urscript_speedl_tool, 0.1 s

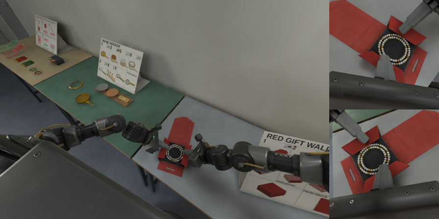R 107 683 323, -52 73 44, 64 0 76, 0. L 4 682 355, 68 73 5, 7 0 -100, 0. Base. Camera 726, 0 75 67, 100 0 0

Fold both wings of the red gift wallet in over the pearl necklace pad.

speedl(in_tool([-0.049, 0.017, -0.001, 0.00, 0.00, 0.00]), a=5) # right
rq_move(255) # right
speedl(in_tool([-0.046, -0.010, 0.004, 0.00, 0.00, 0.00]), a=5) # left
rq_move(255) # left
set_base([0.000, 0.000, 0.00])
